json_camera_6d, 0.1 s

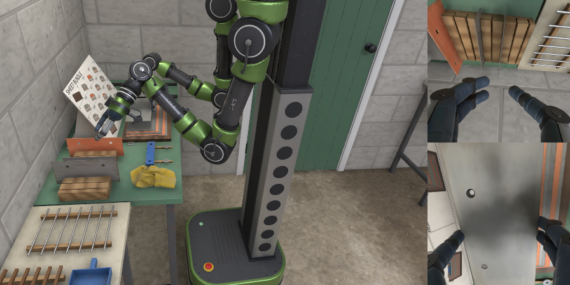R -348 -163 1472, -5 83 56, 99 -2 12, 103, tips 0 -59 146, 12 61 147, -12 61 148. L -374 -32 1028, -65 67 36, 11 55 -83, 28, tips 0 23 145, 12 -22 146, -12 -21 147. Base. Camera 1583, 5 -83 -56
{"right": {"position": [-0.348, -0.163, 1.472], "rotation": [-0.113, -0.557, 0.823, 0.992, -0.024, 0.120], "gripper": 0.103, "thumb": [0.000, -0.059, 0.146], "index": [0.012, 0.061, 0.147], "middle": [-0.012, 0.061, 0.148]}, "left": {"position": [-0.374, -0.032, 1.028], "rotation": [0.756, 0.493, 0.430, 0.109, 0.553, -0.826], "gripper": 0.028, "thumb": [0.000, 0.023, 0.145], "index": [0.012, -0.022, 0.146], "middle": [-0.012, -0.021, 0.147]}, "base": [0.000, 0.000, 0.000]}

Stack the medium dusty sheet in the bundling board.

{"right": {"position": [-0.349, -0.160, 1.475], "rotation": [-0.113, -0.558, 0.822, 0.992, -0.018, 0.124], "gripper": 0.088, "thumb": [0.000, -0.020, 0.143], "index": [0.012, 0.028, 0.148], "middle": [-0.012, 0.028, 0.148]}, "left": {"position": [-0.374, -0.032, 1.028], "rotation": [0.756, 0.494, 0.430, 0.109, 0.552, -0.827], "gripper": 0.028, "thumb": [0.000, 0.024, 0.145], "index": [0.012, -0.022, 0.146], "middle": [-0.012, -0.021, 0.146]}, "base": [0.000, 0.000, 0.000]}
